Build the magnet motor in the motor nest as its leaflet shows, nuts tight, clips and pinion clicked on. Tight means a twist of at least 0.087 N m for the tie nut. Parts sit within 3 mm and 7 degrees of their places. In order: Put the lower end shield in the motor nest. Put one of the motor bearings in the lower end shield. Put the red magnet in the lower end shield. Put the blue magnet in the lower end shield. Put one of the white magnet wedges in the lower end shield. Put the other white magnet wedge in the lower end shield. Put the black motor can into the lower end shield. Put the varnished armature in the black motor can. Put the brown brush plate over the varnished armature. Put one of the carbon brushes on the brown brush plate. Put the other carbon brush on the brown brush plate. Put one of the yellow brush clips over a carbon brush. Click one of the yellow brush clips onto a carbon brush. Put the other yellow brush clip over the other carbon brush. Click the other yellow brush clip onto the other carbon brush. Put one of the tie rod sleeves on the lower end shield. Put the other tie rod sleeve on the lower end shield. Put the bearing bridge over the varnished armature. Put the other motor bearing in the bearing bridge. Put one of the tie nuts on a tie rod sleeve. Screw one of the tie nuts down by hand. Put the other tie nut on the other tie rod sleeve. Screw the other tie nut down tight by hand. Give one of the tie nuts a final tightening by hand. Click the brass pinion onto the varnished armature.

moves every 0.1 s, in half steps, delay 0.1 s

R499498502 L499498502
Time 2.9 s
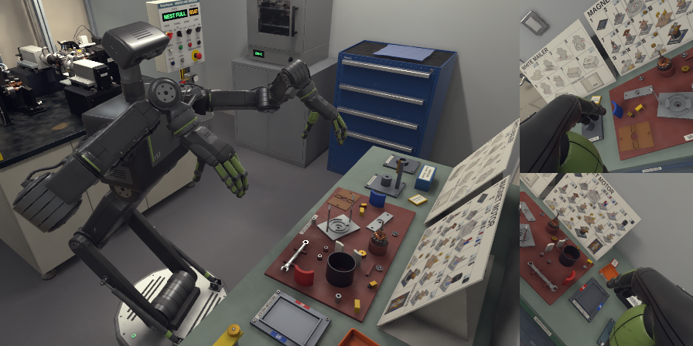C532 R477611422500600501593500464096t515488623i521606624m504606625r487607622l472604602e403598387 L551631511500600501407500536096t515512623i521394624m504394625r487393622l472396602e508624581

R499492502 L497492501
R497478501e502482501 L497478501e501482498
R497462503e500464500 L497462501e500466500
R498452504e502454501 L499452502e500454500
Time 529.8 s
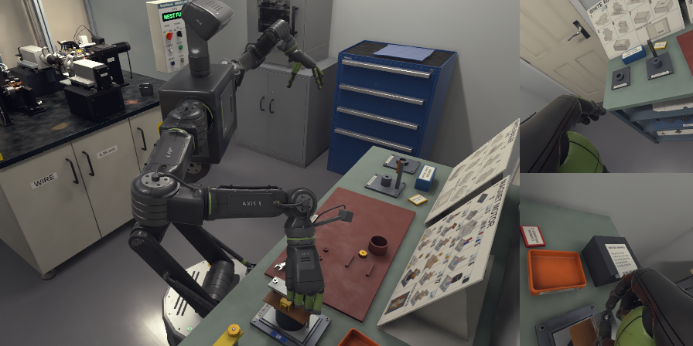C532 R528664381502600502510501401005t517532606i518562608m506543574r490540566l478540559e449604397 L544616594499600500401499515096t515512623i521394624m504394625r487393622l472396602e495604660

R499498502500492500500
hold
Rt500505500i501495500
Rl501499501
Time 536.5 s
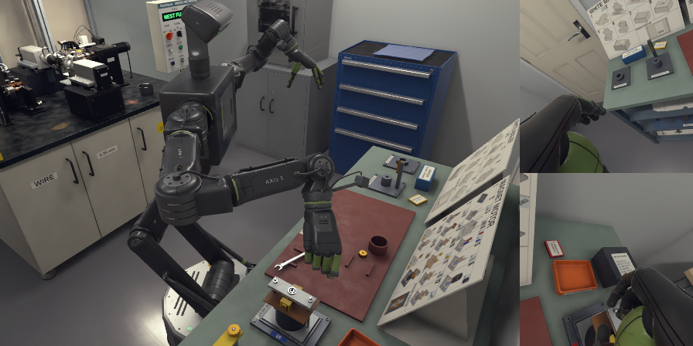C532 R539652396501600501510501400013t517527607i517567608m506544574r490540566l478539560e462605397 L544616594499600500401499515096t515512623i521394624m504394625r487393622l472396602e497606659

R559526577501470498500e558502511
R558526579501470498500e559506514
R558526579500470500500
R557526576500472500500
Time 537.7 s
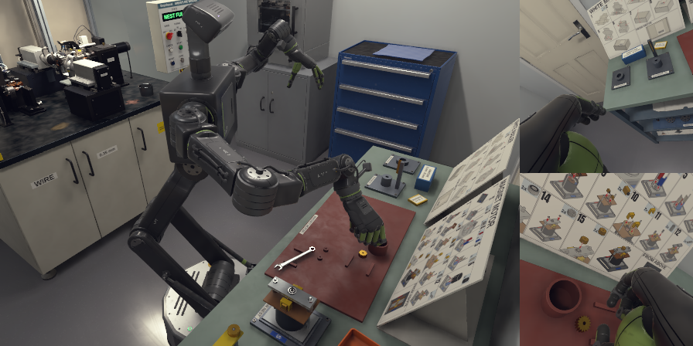C532 R574675440500600502563501422013t517527607i517567608m506544574r490540566l478539560e498611412 L545616594499600500401499515096t515512623i521394624m504394625r487393622l472396602e497607659

hold
hold
hold
hold
hold
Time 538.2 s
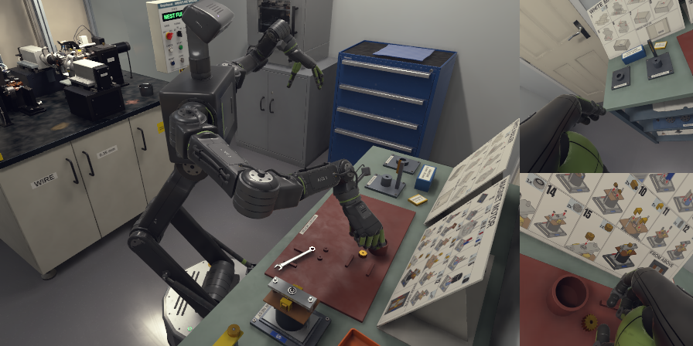C532 R574678440501600502563501422013t517527607i517567608m506544574r490540566l478539560e498613412 L545616594499600500401499515096t515512623i521394624m504394625r487393622l472396602e497607659

R499496497
hold
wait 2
R496516498
R496534498500498500500
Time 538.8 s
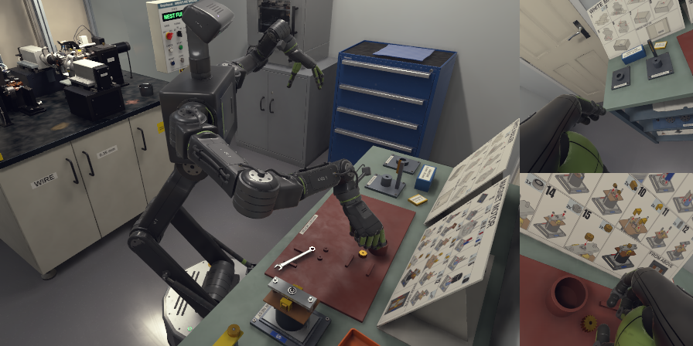C532 R574677440501600502563501422013t517527607i517567608m506544574r490540566l478539560e498613412 L545616594499600500401499515096t515512623i521394624m504394625r487393622l472396602e497607659

R497542501
R498538499
R498528499
R498516499500500500500
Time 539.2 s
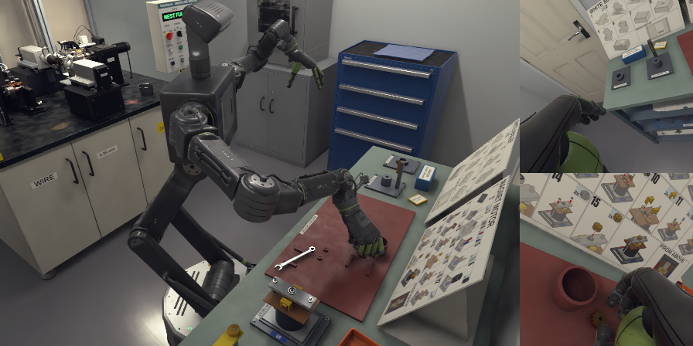C532 R574686440501600502564501423013t517527607i517567608m506544574r490540566l478539560e499617413 L545616594499600500401499515096t515512623i521394624m504394625r487393622l472396602e497607659

R498506499
hold
hold
hold
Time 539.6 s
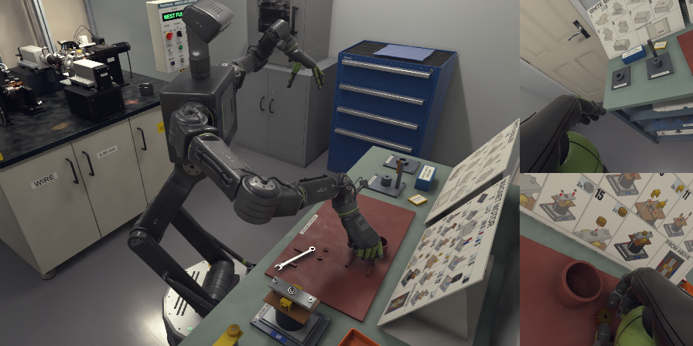C532 R574688440500600502564501423013t517527607i517567608m506544574r490540566l478539560e499618414 L545616594499600500401499515096t515512623i521394624m504394625r487393622l472396602e497607659

Rt501505500i501495500
hold
Ri501495500
Rt500500499i500498499
Rt501505497i501494497m500500498r500500497l501501498
Rt501509495i502490494m500500497
R498496499t500507496i501493496m500500497r500500497l501500497
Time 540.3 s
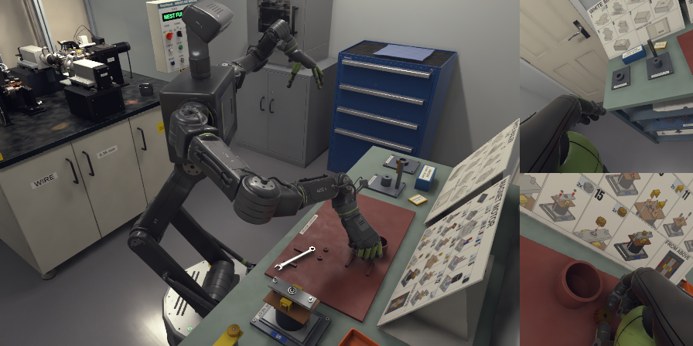C532 R574688440500600502564501423009t518530607i518563608m506544573r490540566l478539559e499618413 L545616594499600500401499515096t515512623i521394624m504394625r487393622l472396602e497607659

R497490501t500508496i501492496m500500497r500500497l500500498
R498484499t500509497i501491496m500500497r500500497l500500498
R498478499t501509496m500500497r500500497l501500498
R498480499t501510496i502489495m500500497r500500497l501501498
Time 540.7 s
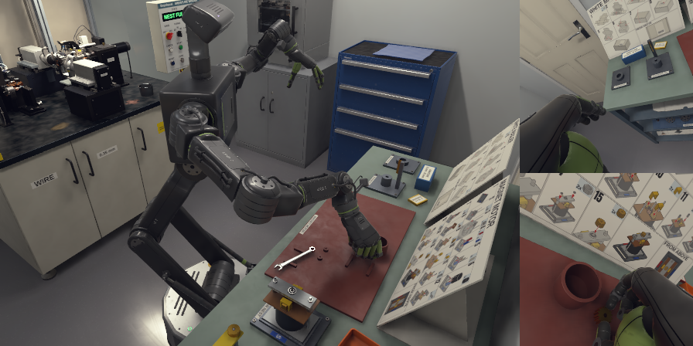C532 R574687440500600502564501423008t517530606i518563608m506544569r490540562l479540556e499618413 L545616594499600500401499515096t515512623i521394624m504394625r487393622l472396602e497607659

Rt501511495m500500497l501501498
Ri502488494m500500497r500501497l500500498
Rt501512495m500500497l500500498
hold
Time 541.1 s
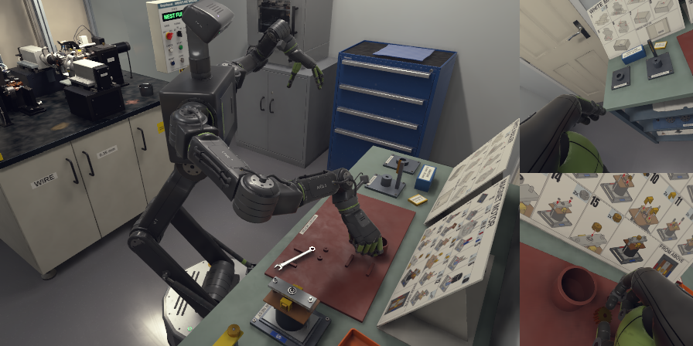C532 R574684440500600502564501423008t517530607i518563608m506544565r490540559l479540554e499617413 L545616594499600500401499515096t515512623i521394624m504394625r487393622l472396602e497607659

R496484498e501486498
R492458494500498500500m500501499r500501499l500501499
R476438479500492500500
R456432460500484500500
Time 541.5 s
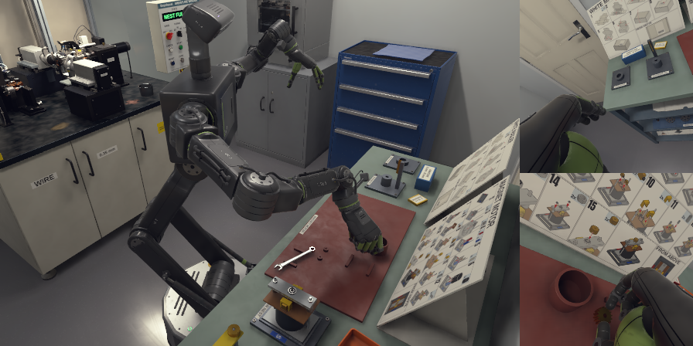C532 R573681439501600502564501423008t517530607i518563608m506544563r490541557l479541552e498614412 L545616594499600500401499515096t515512623i521394624m504394625r487393622l472396602e497607659

R439436444500478500500r499501499l500501499
R428448433500474500500
R425458430500472500500
R427460431500472500500
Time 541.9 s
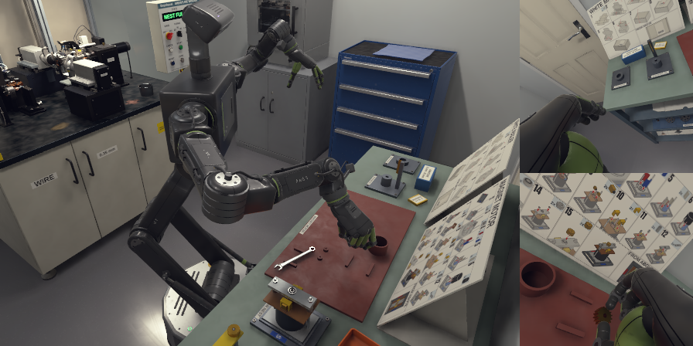C532 R562668429501600501575500434008t517530607i518563608m506545563r490542556l478542551e479608402 L544616594499600500401499515096t515512623i521394624m504394625r487393622l472396602e497607659

R425460430499472502500
R425462432499472502500
R425462432500472500500
R425462432502472501500
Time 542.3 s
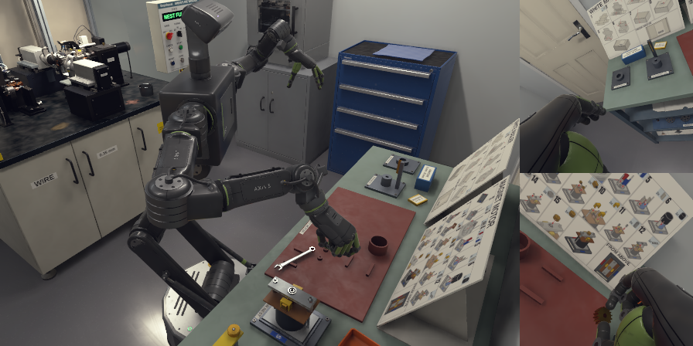C532 R546659413501600500587499451008t517530607i518563608m506545563r489542556l478542551e453606397 L545616594499600500401499515096t515512623i521394624m504394625r487393622l472396602e497607659

R425460430500472500500
R425460430500472500500e410504523
R428474433499472502500e425508523
R432494435499472502500e441512521
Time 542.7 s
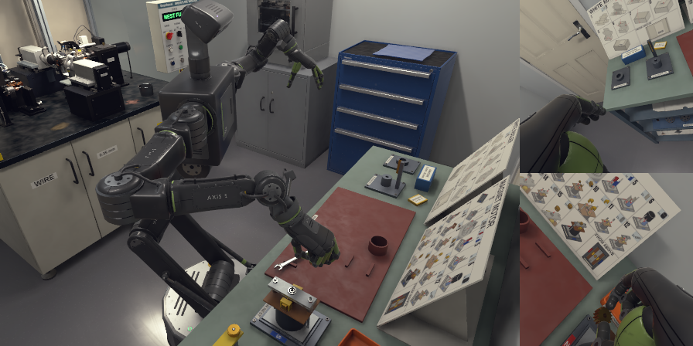C532 R530651398502600500595499470008t517530607i518563608m506545563r489542556l478542551e430605400 L544616594499600500401499515096t515512623i521394624m504394625r487393622l472396602e497607659

R447516450500478500500
R470536472500488500500
R489534491
R498518499
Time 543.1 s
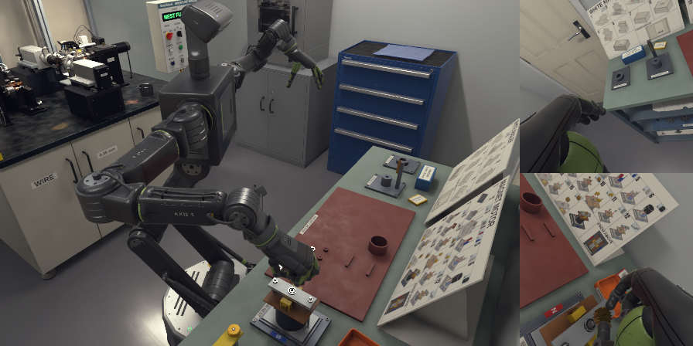C532 R519654387502600500599498484008t517530607i518563608m506545563r489542556l478542551e421607403 L544616593499600500401499515096t515512623i521394624m504394625r487393622l472396602e497607659

hold
hold
hold
hold
hold
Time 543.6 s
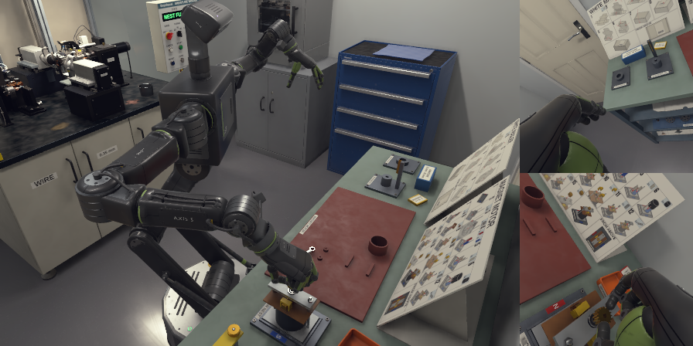C532 R519657387502600500599498485008t517530607i518563608m506545563r489542556l478542551e420607403 L544616594499600500401499515096t515512623i521394624m504394625r487393622l472396602e497607659

R501498503
R502498505
hold
hold
hold
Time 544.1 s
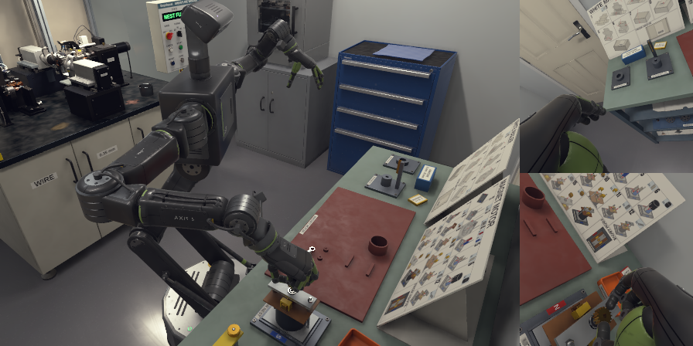C532 R519657388501600500599499485008t517530607i518563608m506545563r489542556l478542551e421607403 L544616594499600500401499515096t515512623i521394624m504394625r487393622l472396602e497607659

R499504497504500502500
R498508495506498502500
R499510497506498502500
R500510500
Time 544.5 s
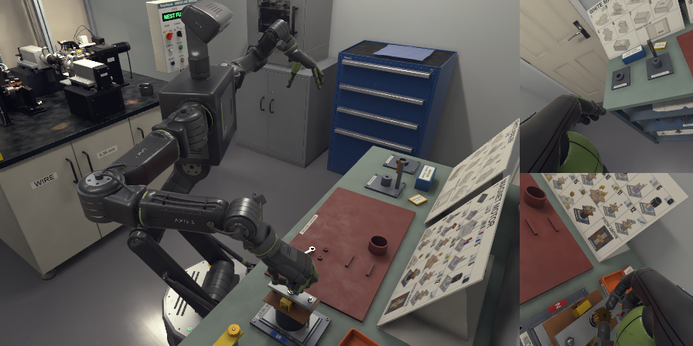C532 R519658387500600502599500485008t517530607i518563608m506545563r489542556l478542551e421607403 L544616594499600500401499515096t515512623i521394624m504394625r487393622l472396602e497607659

R499506502
hold
hold
hold
R500502500
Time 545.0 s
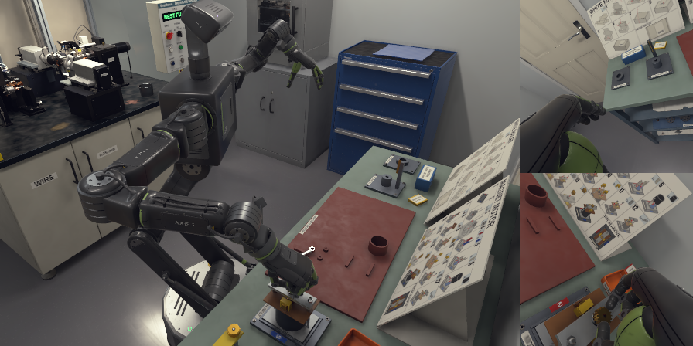C532 R519659387500600503599500486008t517530607i518563608m506545563r489542556l478542551e422607403 L544616594499600500401499515096t515512623i521394624m504394625r487393622l472396602e497607659

R500506500
hold
R499502502
hold
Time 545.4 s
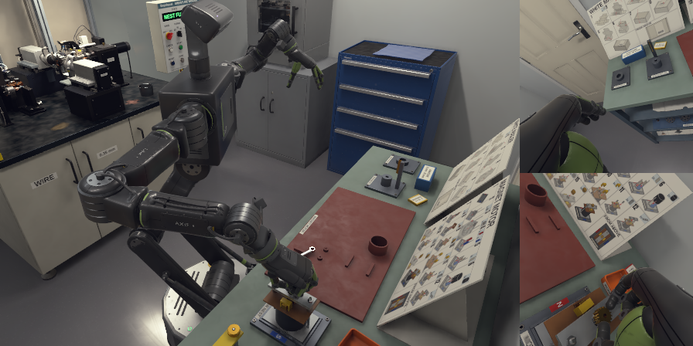C532 R519660387500600503599500485008t517530607i518563608m506545563r489542556l478542551e422607403 L544616594499600500401499515096t515512623i521394624m504394625r487393622l472396602e497607659

hold
R500508500t502518491i504483490l501499501
R500514500t503523487i505479486r500501500
R497520501i505478486
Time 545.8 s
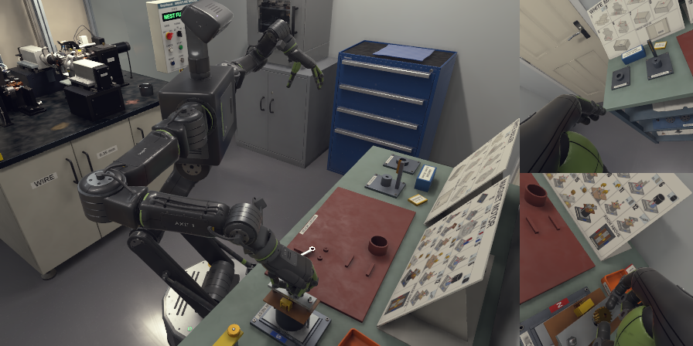C532 R519660387501600503599500485008t517530606i518563608m506545563r489542556l478542551e422607403 L544616594499600500401499515096t515512623i521394624m504394625r487393622l472396602e497607659

R497524501
R498526499l500501499
R498526499
hold
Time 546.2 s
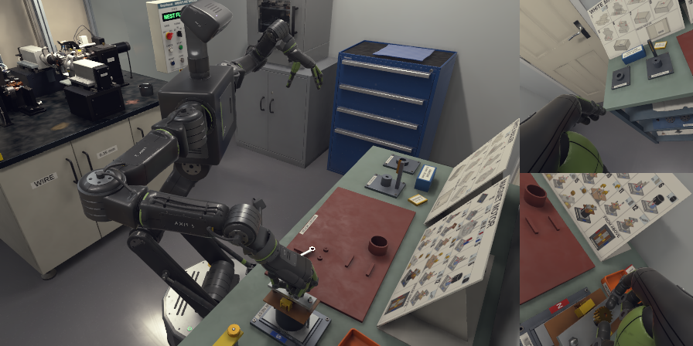C532 R519661387502600503599499485008t518530606i518563608m506545563r490543556l478542551e422607403 L544616594500600500401500515096t515512623i521394624m504394625r487393622l472396602e497607659

hold
R496518498
R496512498
R498506499500500504500
R498498499
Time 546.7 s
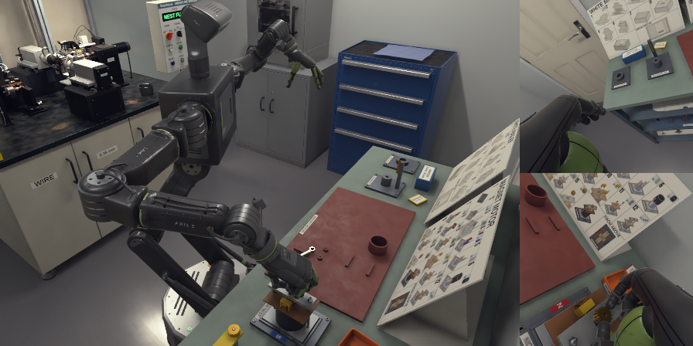C532 R519660387501600503599499485008t518530606i518563608m506545563r490543556l478542551e422607403 L544616594499600500401499515096t515512623i521394624m504394625r487393622l472396602e497607659

R498496499
R497492501
R499490502
hold
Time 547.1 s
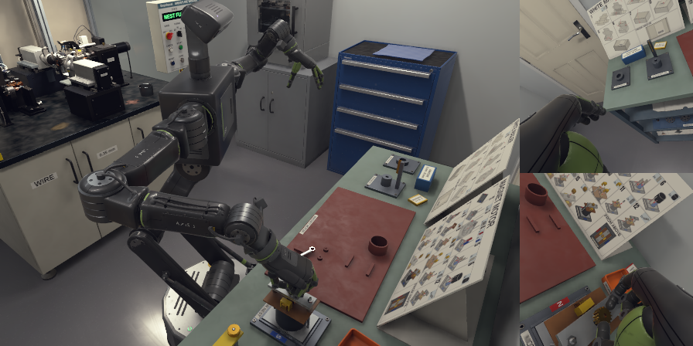C532 R519660387499600503599501485008t518530607i518562609m506545563r490543556l478542551e422606403 L544616593499600500401499515096t515512623i521394624m504394625r487393622l472396602e497607659

R501490503
Rt503523485
hold
hold
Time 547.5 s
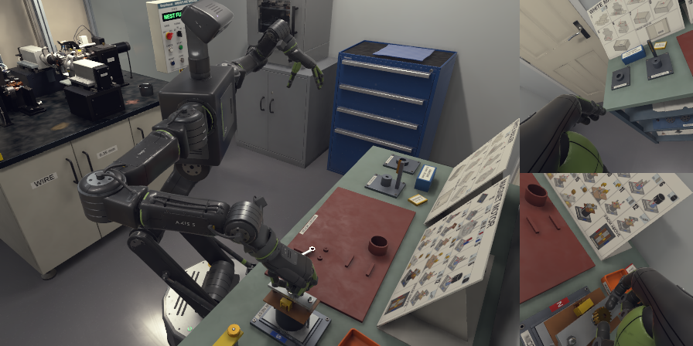C532 R519659387500600503599501485008t518530607i518562609m506545563r490543556l478542551e422606403 L544616593499600500401499515096t515512623i521394624m504394625r487393622l472396602e497607659

hold
R499492502
hold
hold
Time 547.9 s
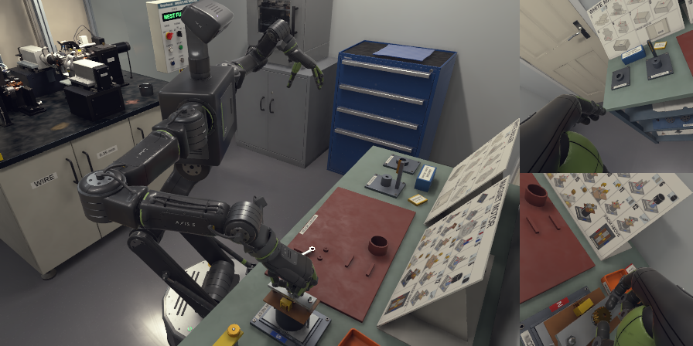C532 R519659387500600503599501485008t518531607i518563609m506545563r490543556l478542551e422606403 L544616593499600500401499515096t515512623i521394624m504394625r487393622l472396602e497607659

R499498502t501520487i504481487
R499502502t501518489i504483489
R499502502t501516491i503484490
R499502502t501512494i503488494
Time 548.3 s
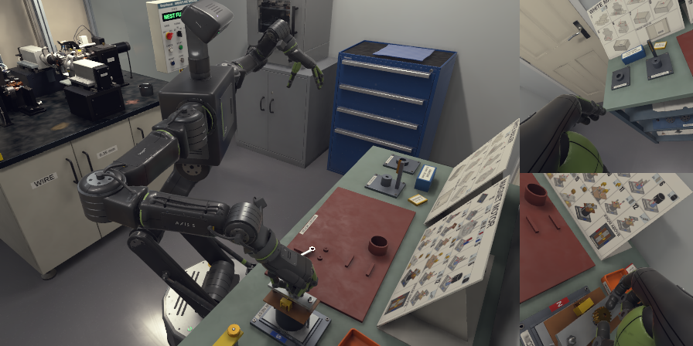C532 R519660387500600503599501485008t518531607i517563609m506545563r490543556l478542551e422606403 L544616593499600500401499515096t515512623i521394624m504394625r487393622l472396602e497607659

Rt500504498i501496498
Rt500499500i500501500
Rt500497501i499503500
Rt500495502i500505500
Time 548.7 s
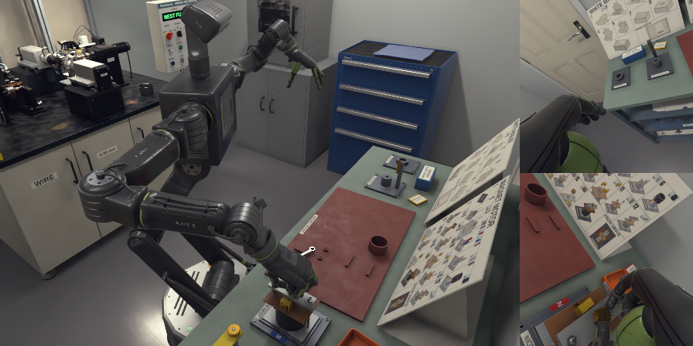C532 R519660387500600503599501485009t518530607i518563609m506545563r490543556l478542551e422606403 L544616594499600500401499515096t515512623i521394624m504394625r487393622l472396602e497607659

Rt500496501i500504500
Rt500499499m500499504r500499502l500499501
Ri500500499m500500506r500500504l501497503
R499496502m500500506r500499504l501498506
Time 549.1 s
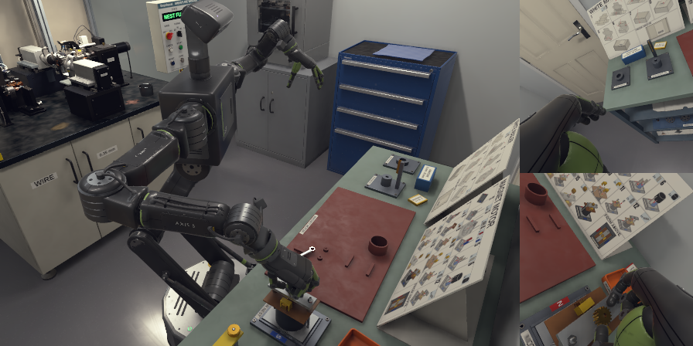C532 R519660387500600503599501485014t518526608i518568609m506544565r490542557l478542551e422606403 L544616594499600500401499515096t515512623i521394624m504394625r487393622l472396602e497607659

R499482502m500500506r500498506l501499504
R501468503t499500499m500499505l500500502
R501458503m500499504r500500503l500500502
R499456502m500500502r500500502
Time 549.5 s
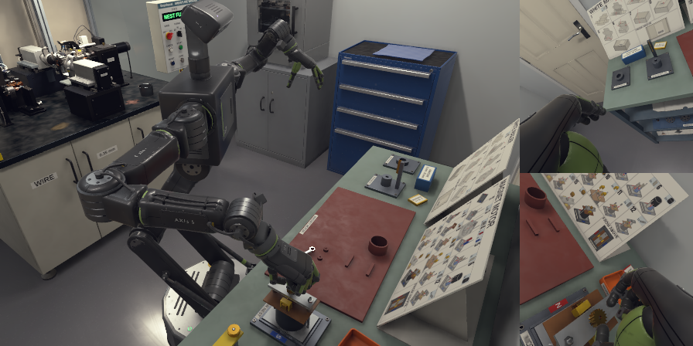C532 R519656387500600503599501485013t517527607i518567608m506543573r490540563l478540556e422606403 L544616594499600500401499515096t515512623i521394624m504394625r487393622l472396602e497607659

R499470502r500500502
Rl500500502
R502496501
Rr500500501
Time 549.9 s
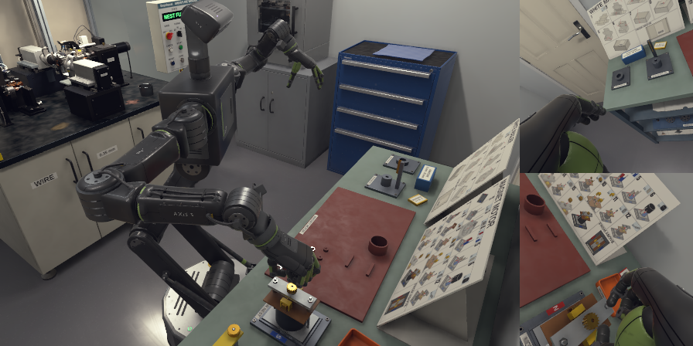C532 R518651387500600503599501485014t517527606i518567608m506544574r490541565l478540558e421606403 L544616594499600500401499515096t515512623i521394624m504394625r487393622l472396602e497607659

R498494504t500494500i499506500l501499501e502508501
R494478515t498486506i497517508
R487460527t498482514i497525517
R482440538t499474516i499529514
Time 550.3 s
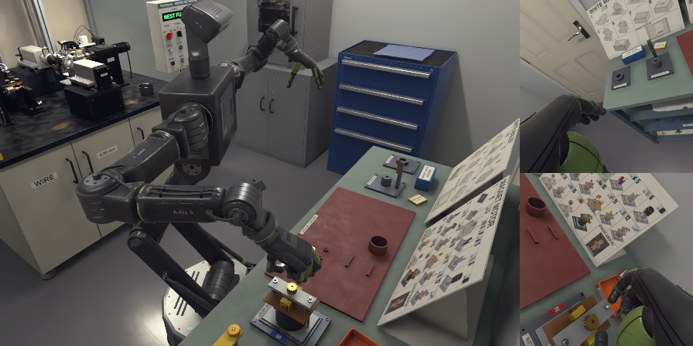C532 R518648389500600503599501486029t516518610i515579614m506544574r490540566l479539560e421607403 L544616593499600500401499515096t515512623i521394624m504394625r487393622l472396602e497607659

R479430545t501475510
R481438540t502482503i501510500
R487456531t499492500i500504499
R493476517t498497499
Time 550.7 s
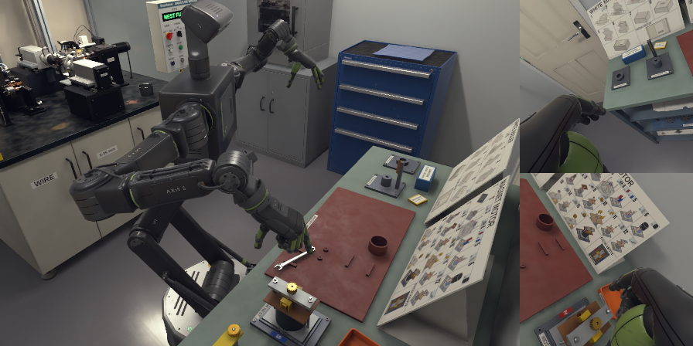C532 R513636397500600503599500486069t517490623i515605624m506544574r490540566l479539560e418607405 L544616594499600500401499515096t515512623i521394624m504394625r487393622l472396602e497607659

hold
hold
hold
hold
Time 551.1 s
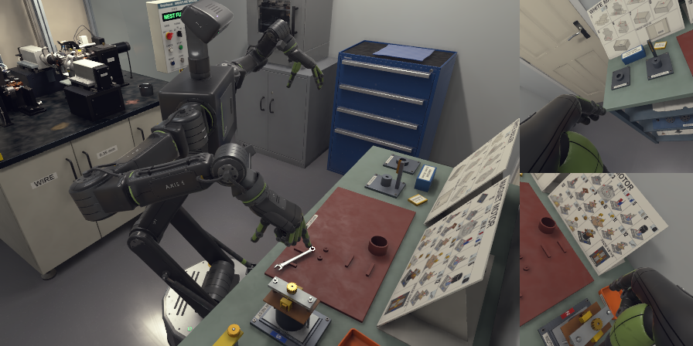C532 R513634398500600503599501486071t515488623i515605624m506544574r490540566l479539560e418607405 L544616594499600500401499515096t515512623i521394624m504394625r487393622l472396602e497607659

hold
hold
hold
hold
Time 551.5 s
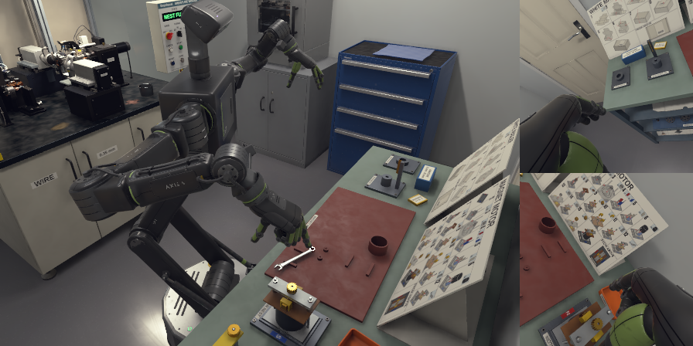C532 R513634398500600503599501486071t515488623i515605624m506544574r490540566l479539560e418607405 L544616594499600500401499515096t515512623i521394624m504394625r487393622l472396602e497607659

hold
hold
hold
hold
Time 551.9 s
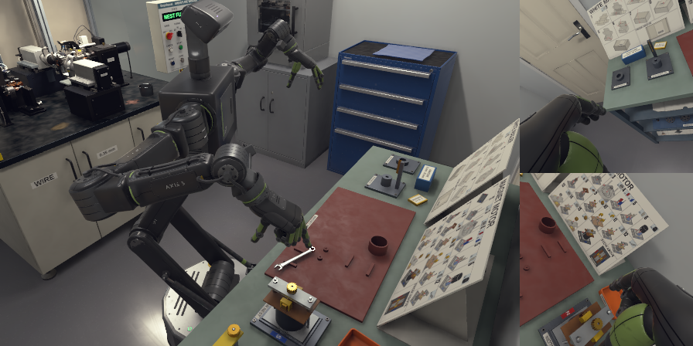C532 R513634398500600503599501486071t515488622i515605624m506544574r490540566l479539560e418607405 L544616594499600500401499515096t515512623i521394624m504394625r487393622l472396602e497607659

done
